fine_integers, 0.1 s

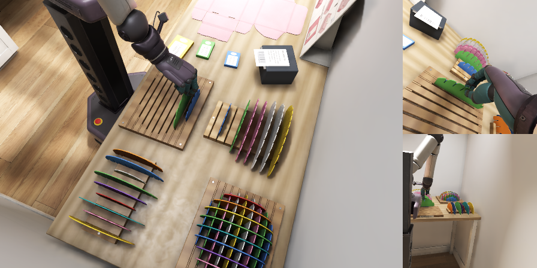R 487 -90 107, 11 -3 -99, 97 23 10, 0, tips 15 42 124, 23 54 125, 6 54 125, -10 42 56, -22 41 51. Base. Camera 778 -460 754, -23 38 -90, 82 57 3
48716,-9035,10745,18832,23831,647,0,1478,4175,12392,2302,5389,12505,624,5389,12510,-999,4246,5598,-2175,4148,5123,0,0,0

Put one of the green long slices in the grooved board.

48701,-8967,9983,18795,23796,542,0,1615,5650,11888,2218,4737,12271,586,4708,12152,-1010,4270,5564,-2109,4064,5205,-7,-11,0
